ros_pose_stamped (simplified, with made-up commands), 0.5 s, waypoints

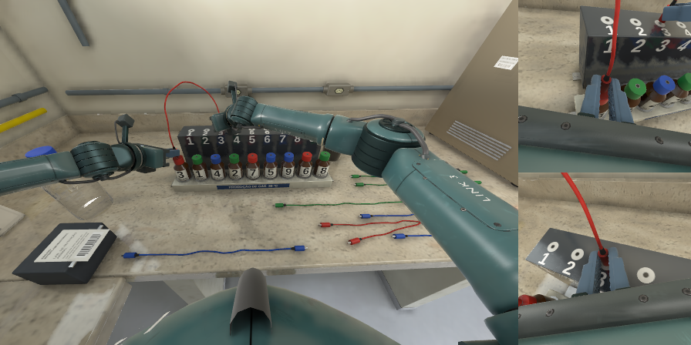R 685 110 191, 75 45 -49, 51 -86 -1, 12. L 572 255 152, 83 -30 -48, -34 -94 0, 12. Base. Camera 109 -4 463, 75 -2 -66, -3 -100 0
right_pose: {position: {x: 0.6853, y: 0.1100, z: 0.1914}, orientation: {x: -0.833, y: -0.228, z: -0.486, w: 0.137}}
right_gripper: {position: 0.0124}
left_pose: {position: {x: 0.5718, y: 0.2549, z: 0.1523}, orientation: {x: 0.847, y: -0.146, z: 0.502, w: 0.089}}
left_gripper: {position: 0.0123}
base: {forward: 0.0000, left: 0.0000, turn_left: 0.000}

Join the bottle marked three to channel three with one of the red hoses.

right_pose: {position: {x: 0.6894, y: 0.1119, z: 0.1574}, orientation: {x: -0.849, y: -0.231, z: -0.458, w: 0.128}}
right_gripper: {position: 0.0012}
left_pose: {position: {x: 0.5738, y: 0.2549, z: 0.1223}, orientation: {x: 0.863, y: -0.149, z: 0.476, w: 0.088}}
left_gripper: {position: 0.0000}
base: {forward: 0.0003, left: 0.0001, turn_left: 0.000}
